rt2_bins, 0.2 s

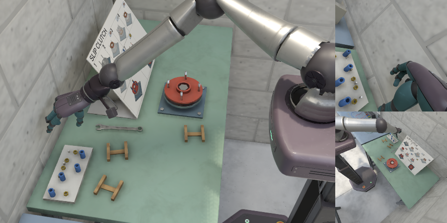R 755 -21 1000, 37 -2 -93, 76 59 28, 65, tips 15 0 125, 21 96 126, 4 64 114, -10 40 66, -22 39 59. Base. Camera 308 679 1875, 11 -68 -73, -99 -16 0

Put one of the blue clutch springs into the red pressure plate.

0 128 128 128 128 128 128 70 128 125 127 126 131 126 129 125 112 128 128 128 128 128 128 128 128 128
